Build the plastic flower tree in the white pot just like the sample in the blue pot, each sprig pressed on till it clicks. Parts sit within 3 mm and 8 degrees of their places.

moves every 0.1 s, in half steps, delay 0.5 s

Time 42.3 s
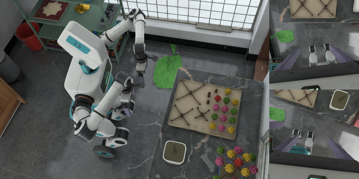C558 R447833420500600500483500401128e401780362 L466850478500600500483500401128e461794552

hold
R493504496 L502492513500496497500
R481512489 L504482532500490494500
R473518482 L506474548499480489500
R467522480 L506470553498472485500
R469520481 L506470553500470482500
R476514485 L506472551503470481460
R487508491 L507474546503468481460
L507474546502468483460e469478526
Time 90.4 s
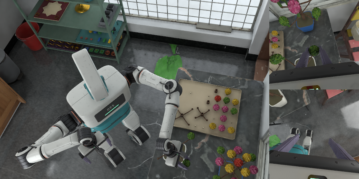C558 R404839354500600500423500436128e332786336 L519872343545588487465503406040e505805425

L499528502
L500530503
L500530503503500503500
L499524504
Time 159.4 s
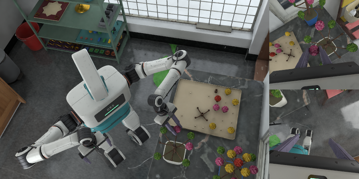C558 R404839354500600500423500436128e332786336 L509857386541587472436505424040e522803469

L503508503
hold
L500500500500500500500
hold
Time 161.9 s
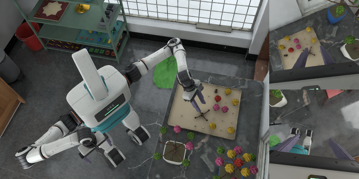C558 R404839354500600500423500436128e332786336 L551864425537590475446499416051e515826513

L558574534501496498500
L546572527
L527560515
L509544505
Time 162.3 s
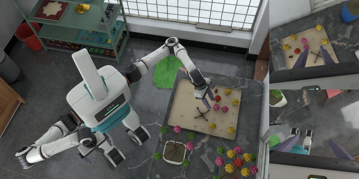C558 R404839354500600500423500436128e332786336 L567878436537591479451499413051e512829517

L500522500
L500506500
hold
hold
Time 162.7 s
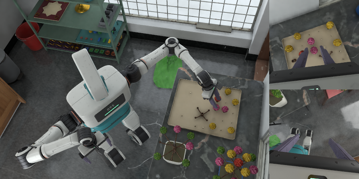C558 R404839354500600500423500436128e332786336 L578893442537591480452500412051e511831518

L500516497499500502500
L500534497
L500546500
L500548500
L500540500
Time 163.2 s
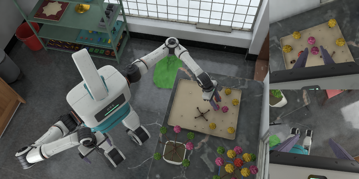C558 R404839354500600500423500436128e332786336 L578896442537591480452500412051e511831518

L500530500
L499516502
hold
L500500500
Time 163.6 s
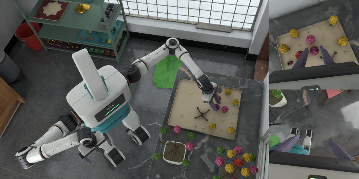C558 R404839354500600500423500436128e332786336 L578905442537591479452500412051e512831517

L500500500500500500460
L500500500500500500460
L500500500500500500460
L500500500500500500460
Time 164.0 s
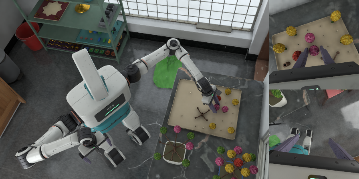C558 R404839354500600500423500436128e332786336 L578909442537591479452500412051e512831517

hold
hold
hold
hold
hold
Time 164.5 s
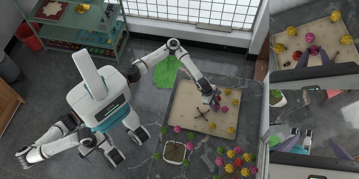C558 R404839354500600500423500436128e332786336 L578910442537591479452500412039e512831517

L498476499
L495452496
L486434483
L474424466
L463422454
L455426448
L452430442
L449434440502502501500
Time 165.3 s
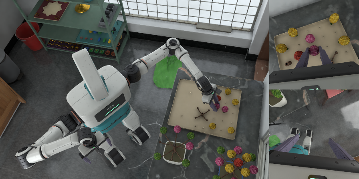C558 R404839354500600500423500436128e332786336 L577903441537591479452499412039e512831518

L448436438
L446440437e522474453
L446442434e522466447
L444444433
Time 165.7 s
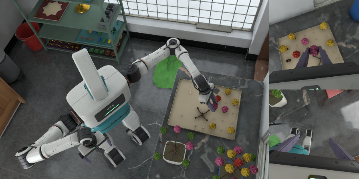C558 R404839354500600500423500436128e332786336 L568886431537590479452500412039e515829513

L442448433500502500500
L443448432
L443450432
L441452430
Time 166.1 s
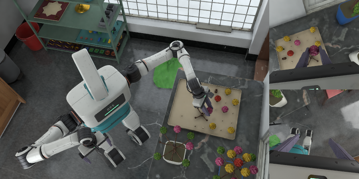C558 R404839354500600500423500436128e332786336 L557872417537591480451500413039e520823502

L440456429e499456425
L438458428499502502500
L438460428
L437464426
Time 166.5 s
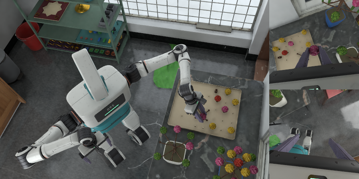C558 R404839354500600500423500436128e332786336 L544860402537591479451500413039e524816486

L437466426
L437470424
L437476424498502499500
L435482422
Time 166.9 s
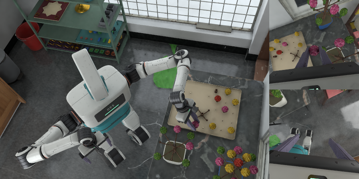C558 R404839354500600500423500436128e332786336 L531850386536591479450500413039e523807469

L434492421
L435504425
L446526437e463498442
L460546452
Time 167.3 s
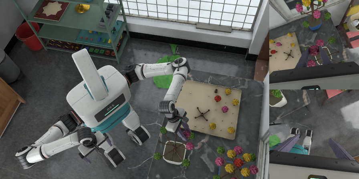C558 R404839354500600500423500436128e332786336 L517843369536591479450500413039e517800449

L480548474
L494538492
L500522500
hold
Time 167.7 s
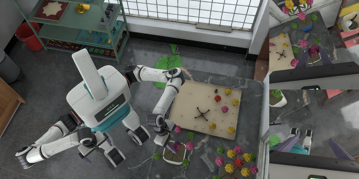C558 R404839353500600500423500436128e332786336 L503842353537591479450500414039e507798432

hold
hold
L500506500
L500512500
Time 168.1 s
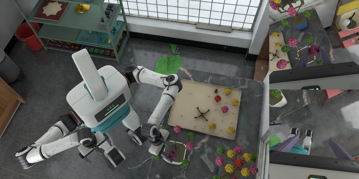C558 R404839354500600500423500436128e332786336 L499852348537590478450500414039e507801429

L500514500
L500514500502500501500
L500516500503500500500
L498516499
L498516499504500498500
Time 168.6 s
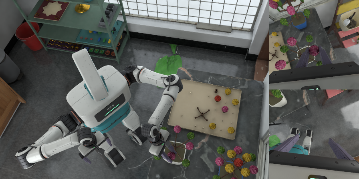C558 R404839354500600500423500436128e332786336 L499853348537591478450500414039e507802429

L498514499507500498500
L498508499
hold
hold
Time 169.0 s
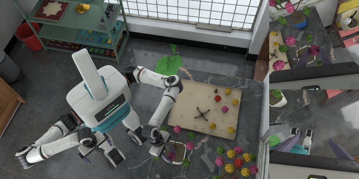C558 R404839354500600500423500436128e332786336 L499856348537591479450501414039e507803429

L500508500504500498500
L498514499507500498500
L500518500507500498500
L500522500506500500500
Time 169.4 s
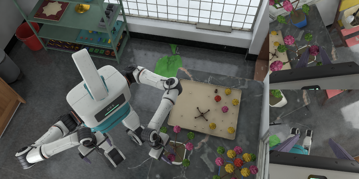C558 R404839353500600500423500436128e332786336 L499858347537591482450504414039e506804427

L502526501506500500500
L502526501
L500524503504500501500
L500522503
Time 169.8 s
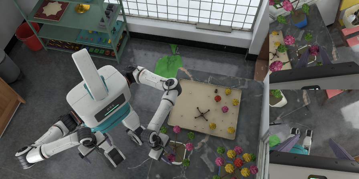C558 R404839354500600500423500436128e332786336 L498859347538591485450507414039e505804425

L500510503499500504500
L500498503495500506500
L500488506485500508500
L502482507476500509500
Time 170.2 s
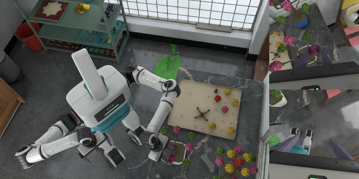C558 R404839354500600500423500436128e332786336 L499860347540591487450509414039e504804424

L502486507483500507500
hold
hold
hold
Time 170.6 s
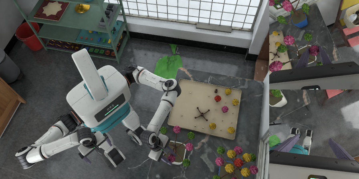C558 R404839354500600500423500436128e332786336 L499859347538591483450505414039e507804427

L500498500
hold
L500500500503500500500
L501504498508500499500
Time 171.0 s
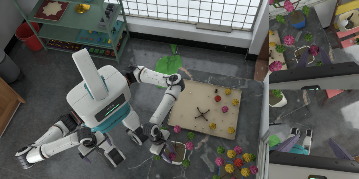C558 R404839353500600500423500436128e332786336 L499857348535590474449495414039e510804432

L503506497510500501512
hold
hold
hold
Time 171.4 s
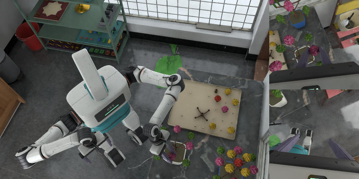C558 R404839354500600500423500436128e332786336 L499857348535590475449496414039e510804431

hold
hold
hold
hold
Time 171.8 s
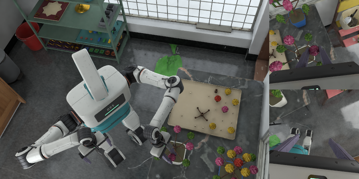C558 R404839354500600500423500436128e332786336 L499858348534592479450499414045e508804429

L500476500
L502450501
L509430511
L523428525
L548448545
L567476563
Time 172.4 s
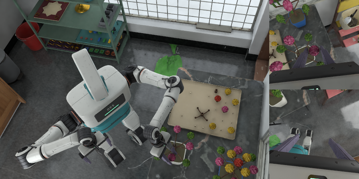C558 R404839354500600500423500436128e332786336 L499858348535591479449499414051e508803429

L576498571
L576508574
L574516573501498498500
L573520572
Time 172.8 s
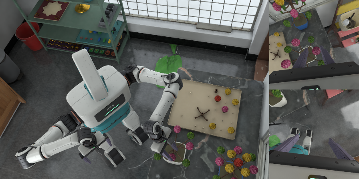C558 R404839354500600500423500436128e332786336 L503843352535591479449499414051e509798435

L574524570e524522579
L574528570
L571530570501498498500
L570534569
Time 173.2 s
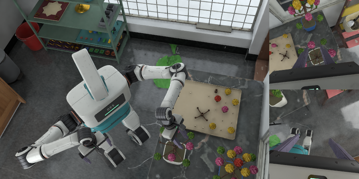C558 R404839354500600500423500436128e332786336 L519842368535591478449499414051e519802453

L571536567
L573538569500498500500
L571540567
L568542568
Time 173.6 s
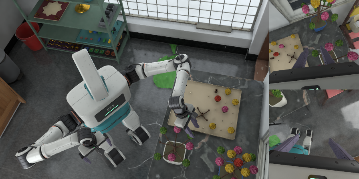C558 R404839354500600500423500436128e332786336 L535848383535591479450499413051e523808471

L567544566501498498500
L568546565
L568548565e485520553
L567550563
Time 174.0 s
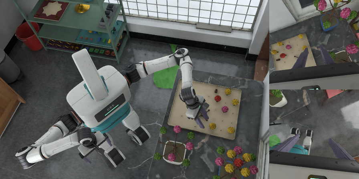C558 R404839354500600500423500436128e332786336 L551856399536591479451499413051e524816487

L564552561
L564558561500498497500
L564558561
L561560558
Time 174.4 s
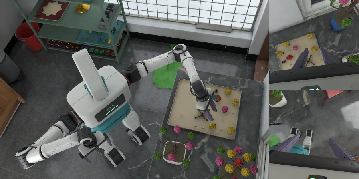C558 R404839354500600500423500436128e332786336 L566866413536591480451500413051e521822499

L552564550
L541564541
L524554524
L509540508
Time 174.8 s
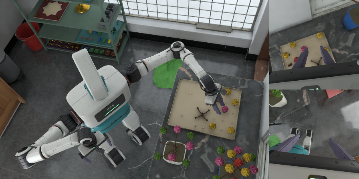C558 R404839354500600500423500436128e332786336 L580879427537591480452500412051e518827507

L500520500
hold
hold
L500500500
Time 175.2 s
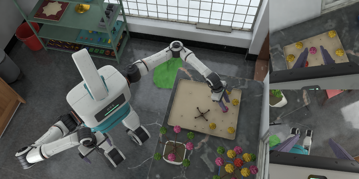C558 R404839354500600500423500436128e332786336 L591892438537591480452500412051e517829509

L500504500
L500518500
L500534500
L500544500
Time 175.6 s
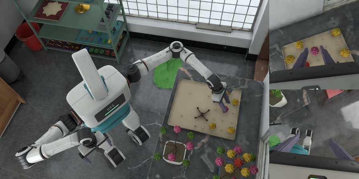C558 R404839354500600500423500436128e332786336 L591896438537591480452500412051e517830509

L500546500
L500540500
L500530500
L500516500
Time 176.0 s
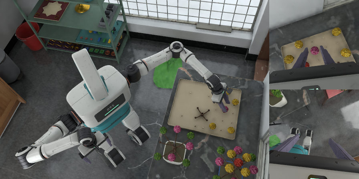C558 R404839354500600500423500436128e332786336 L591900438537591480452500412051e518830508

hold
hold
L500500500499500502460
L500500500499500502460
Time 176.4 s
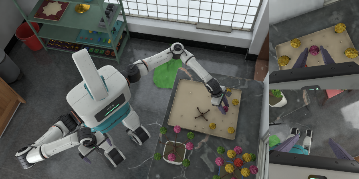C558 R404839354500600500423500436128e332786336 L591909438537591480452500412051e518832507

L500500500500500500460
hold
L500500500500500500460
L500500500500500500490
L500500500500500500490
